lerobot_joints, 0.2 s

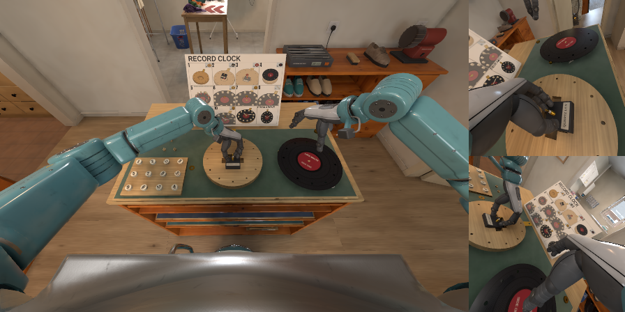R joints 45 55 -36 121 60 -76 18, 464 -230 176, 0 0 -100, 86 51 0, 96, tips 15 -12 123, 21 106 124, 4 106 125. L joints 63 20 -71 83 70 -67 11, 466 8 57, -33 0 -94, -61 76 22, 27, tips 15 -26 124, 24 -68 126, 7 -67 125. Torso joints 365. Base. Head 0 55. Camera 121 0 551, 57 0 -82, 0 -100 0
{"right_j1.pos": 45.4, "right_j2.pos": 55.1, "right_j3.pos": -35.9, "right_j4.pos": 120.9, "right_j5.pos": 60.1, "right_j6.pos": -76.0, "right_j7.pos": 18.3, "right_grip.pos": 100, "right_thumb_x.pos": 15.0, "right_thumb_y.pos": -12.0, "right_thumb_z.pos": 123.1, "right_index_x.pos": 21.2, "right_index_y.pos": 105.6, "right_index_z.pos": 124.2, "right_middle_x.pos": 4.1, "right_middle_y.pos": 106.3, "right_middle_z.pos": 125.3, "left_j1.pos": 63.3, "left_j2.pos": 20.0, "left_j3.pos": -70.7, "left_j4.pos": 82.9, "left_j5.pos": 70.1, "left_j6.pos": -66.7, "left_j7.pos": 10.6, "left_grip.pos": 28, "left_thumb_x.pos": 15.2, "left_thumb_y.pos": -25.9, "left_thumb_z.pos": 124.2, "left_index_x.pos": 24.0, "left_index_y.pos": -67.8, "left_index_z.pos": 125.6, "left_middle_x.pos": 6.7, "left_middle_y.pos": -67.4, "left_middle_z.pos": 125.1, "t1.pos": 365.2, "forward.pos": 0.0, "left.pos": 0.0, "turn_left.pos": 0.0, "pan.pos": -0.1, "tilt.pos": 54.9}

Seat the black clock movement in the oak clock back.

{"right_j1.pos": 45.4, "right_j2.pos": 55.1, "right_j3.pos": -35.9, "right_j4.pos": 120.9, "right_j5.pos": 60.1, "right_j6.pos": -76.0, "right_j7.pos": 18.3, "right_grip.pos": 100, "right_thumb_x.pos": 15.0, "right_thumb_y.pos": -12.0, "right_thumb_z.pos": 123.1, "right_index_x.pos": 21.2, "right_index_y.pos": 105.6, "right_index_z.pos": 124.3, "right_middle_x.pos": 4.0, "right_middle_y.pos": 106.3, "right_middle_z.pos": 125.3, "left_j1.pos": 63.0, "left_j2.pos": 20.1, "left_j3.pos": -70.8, "left_j4.pos": 82.9, "left_j5.pos": 69.9, "left_j6.pos": -66.4, "left_j7.pos": 10.5, "left_grip.pos": 28, "left_thumb_x.pos": 15.2, "left_thumb_y.pos": -25.9, "left_thumb_z.pos": 124.2, "left_index_x.pos": 24.3, "left_index_y.pos": -67.0, "left_index_z.pos": 125.9, "left_middle_x.pos": 6.8, "left_middle_y.pos": -67.5, "left_middle_z.pos": 125.1, "t1.pos": 365.2, "forward.pos": 0.0, "left.pos": 0.0, "turn_left.pos": 0.0, "pan.pos": -0.2, "tilt.pos": 55.0}
